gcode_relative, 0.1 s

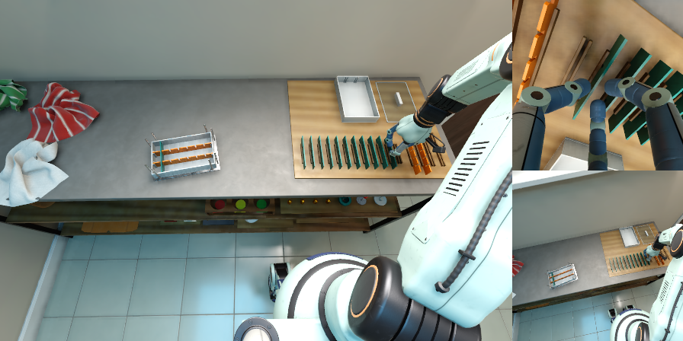R 438 -272 56, -1 1 -100, 2 100 1, 18, tips 0 -17 147, 14 9 147, -14 9 147. Base. Camera 31 209 739, 43 -1 -90, -1 -100 0

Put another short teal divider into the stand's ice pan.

G91 G1 X0.0 Y-0.1 Z-5.3 A0.0 B0.0 C0.0 S15.3
M100 (thumb) 0.0 2.5 0.0
M100 (index) -1.2 -0.9 0.7
M100 (middle) 2.0 -1.6 0.7
